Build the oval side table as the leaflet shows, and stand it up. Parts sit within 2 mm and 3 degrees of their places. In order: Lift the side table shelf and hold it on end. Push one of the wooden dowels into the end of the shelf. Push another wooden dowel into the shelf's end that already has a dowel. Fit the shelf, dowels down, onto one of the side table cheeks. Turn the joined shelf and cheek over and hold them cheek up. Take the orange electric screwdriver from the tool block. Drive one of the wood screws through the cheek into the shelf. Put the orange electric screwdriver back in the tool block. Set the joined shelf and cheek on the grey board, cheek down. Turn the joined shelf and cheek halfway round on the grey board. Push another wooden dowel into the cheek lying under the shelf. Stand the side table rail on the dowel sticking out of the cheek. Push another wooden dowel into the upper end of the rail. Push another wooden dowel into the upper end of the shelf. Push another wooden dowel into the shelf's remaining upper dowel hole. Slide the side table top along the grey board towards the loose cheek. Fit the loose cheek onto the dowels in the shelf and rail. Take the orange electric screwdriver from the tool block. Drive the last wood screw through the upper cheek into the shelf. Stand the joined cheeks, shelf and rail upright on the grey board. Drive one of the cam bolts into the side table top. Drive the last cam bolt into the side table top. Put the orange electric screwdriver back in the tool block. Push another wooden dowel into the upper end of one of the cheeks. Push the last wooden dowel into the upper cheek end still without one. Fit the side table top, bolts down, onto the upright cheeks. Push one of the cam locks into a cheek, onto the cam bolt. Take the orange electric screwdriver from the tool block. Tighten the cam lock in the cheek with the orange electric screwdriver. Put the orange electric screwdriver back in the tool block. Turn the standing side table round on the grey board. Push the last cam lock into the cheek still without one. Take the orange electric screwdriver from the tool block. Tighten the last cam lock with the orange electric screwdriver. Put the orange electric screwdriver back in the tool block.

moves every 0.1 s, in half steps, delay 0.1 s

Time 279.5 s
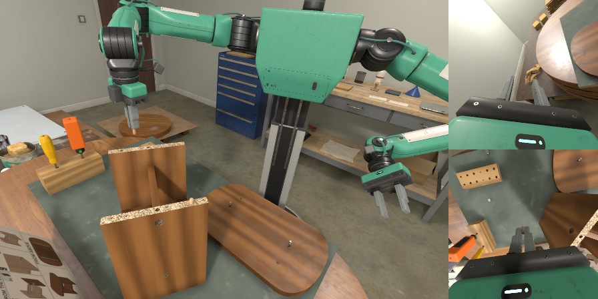C532 R439574391500600500576500435006e421512483 L614606352481529406449578535040e711555405

R512450416e531474417
R512462416
R511480420
R509500438
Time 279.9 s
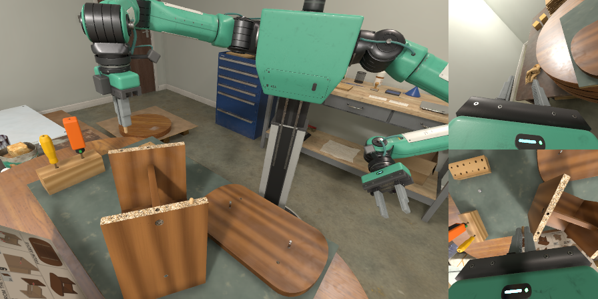C532 R441566375500600500576500435006e428508465 L615606352480529406449578535040e711555405

R507510458
R502506482
hold
hold
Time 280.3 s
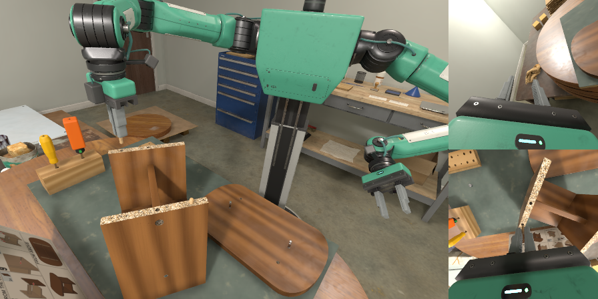C532 R443567366500600500576500435006e431509460 L615606352480529406449578535040e711555405

hold
hold
hold
R501500503
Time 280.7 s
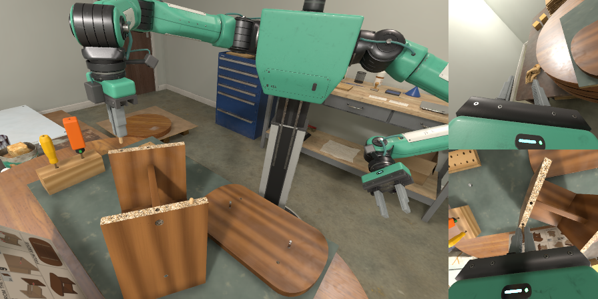C532 R442567366500600500576500435006e431509460 L615606352480529406449578535040e711555405

R499500504
hold
hold
R501498503
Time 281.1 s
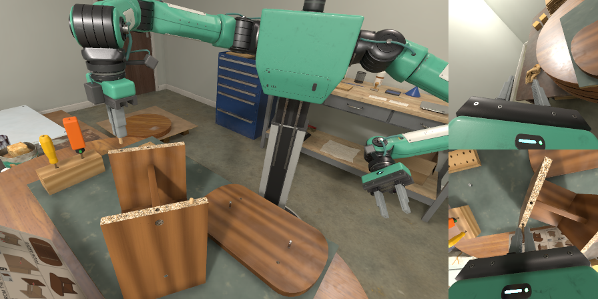C532 R442567366500600500576500435006e431509460 L615606352480529406449578535040e711555405

hold
R501502503
R499506502501502498500
R499508502
R499510502
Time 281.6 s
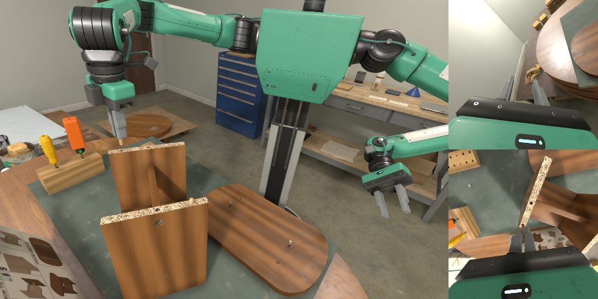C532 R442569366500600500575500434006e431510460 L615606352480529406449578535040e711555405

R501512503
R501512504
R499510502
R498510499
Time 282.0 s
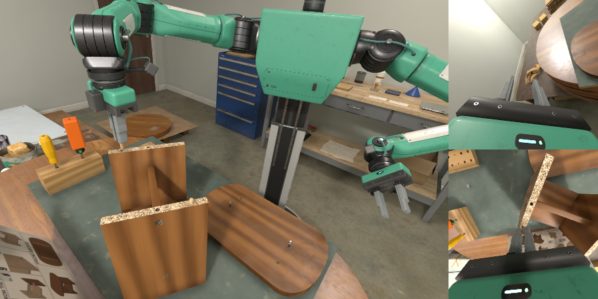C532 R442572366500600500575500434006e430511460 L615606352480529406449578535040e711555405

R498512499
R499514502
R501514503
hold
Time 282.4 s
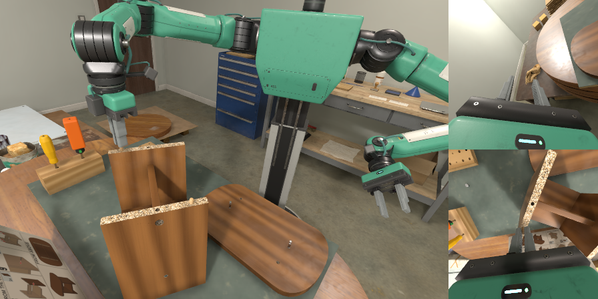C532 R442574366500600500575500434006e430512459 L615606352480529406449578535040e711555405

hold
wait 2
R502504501500500500510
R500502500500500500508
R500502500
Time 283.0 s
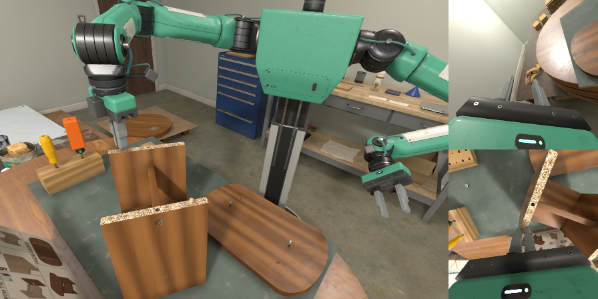C532 R442575366500600500575500434006e430513459 L615606352480529406449578535040e711555405

hold
hold
hold
R501494503
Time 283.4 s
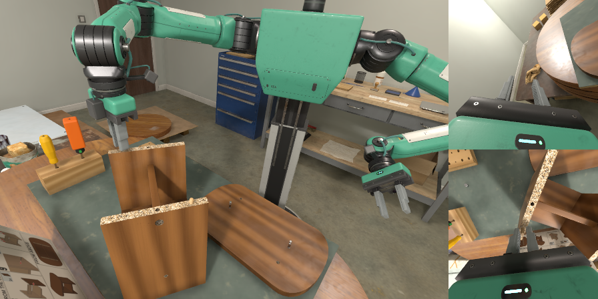C532 R442575366500600501575500434014e430513459 L615606352481529406449578535040e711555405

R499484502
R499474502
R499472502
R499476502
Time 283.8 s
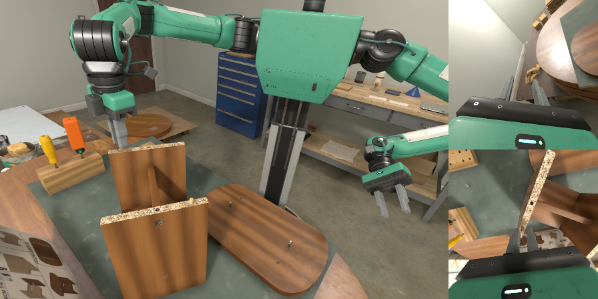C532 R442572366500600500575500434014e431511459 L615606352480529406449578535040e711555405

R499484502
hold
R501498504
R501500504500500500486
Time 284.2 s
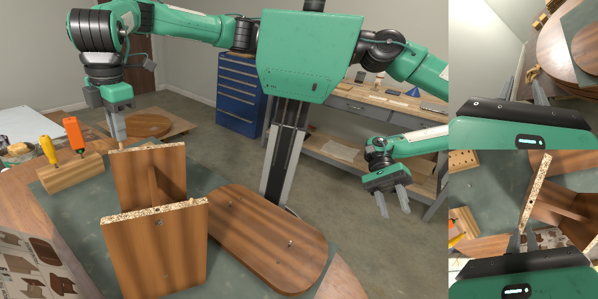C532 R442569366500600500575500434014e431511459 L615606352480529406449578535040e711555405

hold
hold
hold
hold
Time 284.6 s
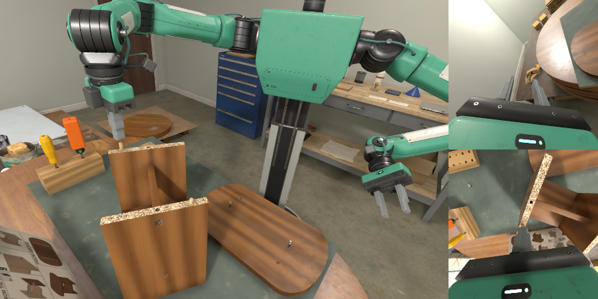C532 R442569366500600500575500434000e431511459 L615606352480529406449578535040e711555405

R501506503
R501512503
R499518502
R499520502
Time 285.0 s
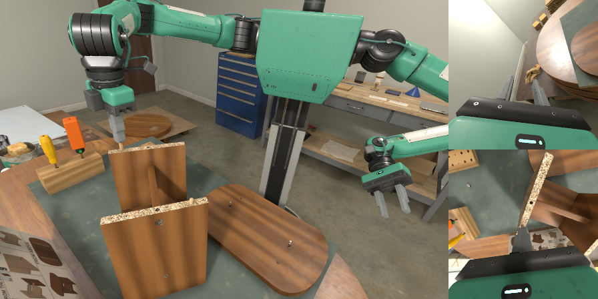C532 R442572366500600500575500434000e431512459 L615606352480529406449578535040e711555405

R501520503
R501528504
R499532504
R499536504
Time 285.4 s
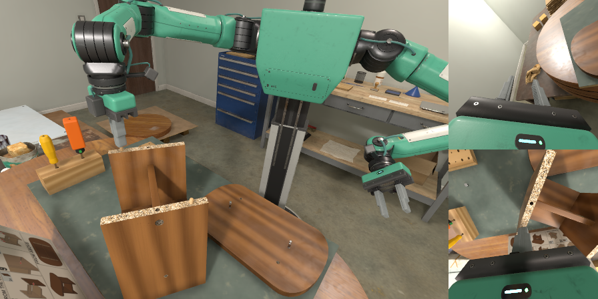C532 R442574366500600500575500434000e431513459 L615606352480529406449578535040e711555405

R497538503e502512494
R497538503e502512494
R499540504e501514496
hold
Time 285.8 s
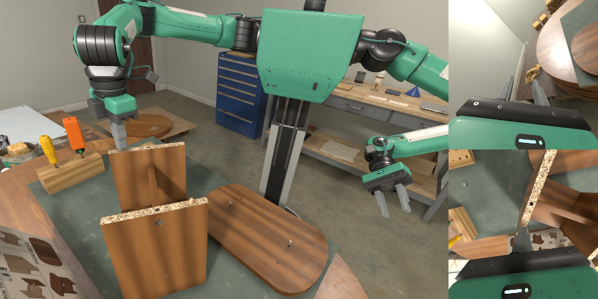C532 R442575366500600499575500434000e431513458 L615606353480529406449578535040e711555405

hold
hold
R496536507 L493500502
R498520506 L479508512495504496500
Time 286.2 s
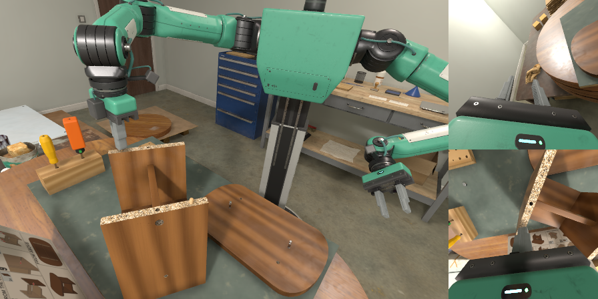C532 R442575365500600499575500434000e431513458 L614606353480529406449579535040e711555405

R500498506 L463518524490510493500
R508466502 L441528540487516489500
R525436495 L429538553481520486500
R554440488 L424542560480522485500e445572487
